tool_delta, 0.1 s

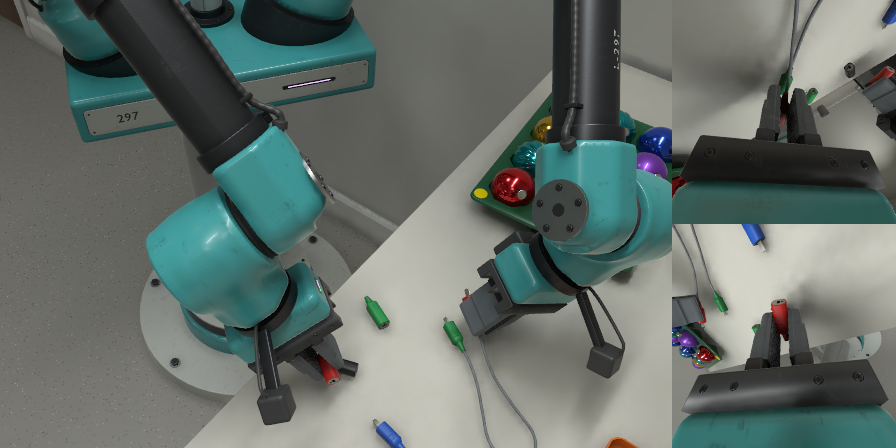R -7 605 362, 48 87 1, -83 47 -30, 13. L 166 613 417, -54 84 0, -78 -51 -37, 12. Camera 656, 1 75 67, 100 -1 0

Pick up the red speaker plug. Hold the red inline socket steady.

R492478505516500512493 L501500499484491495494
